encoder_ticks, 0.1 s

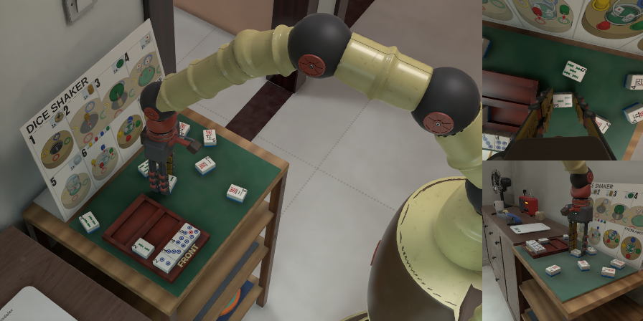R joints -4 42 26 68 0 43 -1, 726 54 40, 1 0 -100, 9 -100 0, 41. Torso joints 252. Camera 197 887 1396, 23 -56 -79, -90 -42 4
1998,2531,2341,2823,2047,2536,2038,41,252

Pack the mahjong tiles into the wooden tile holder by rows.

1997,2524,2340,2827,2047,2541,2039,35,252
